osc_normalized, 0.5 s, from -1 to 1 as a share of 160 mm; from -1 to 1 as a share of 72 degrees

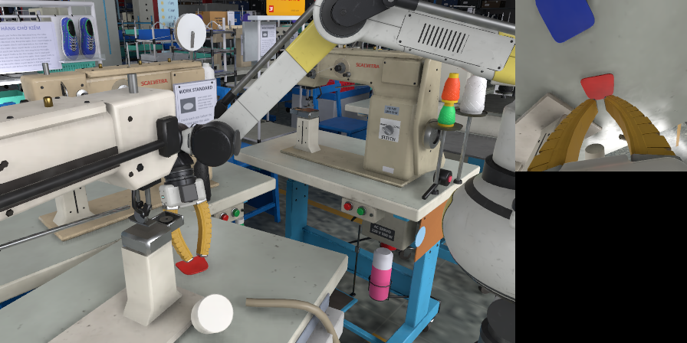R 538 400 823, -33 8 -94, -24 -97 0, 15. Camera -91 836 1308, 66 -66 -36, -71 -71 0

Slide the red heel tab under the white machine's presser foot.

[0.011, -0.009, -0.057, 0.000, 0.000, -0.004, 0.74]
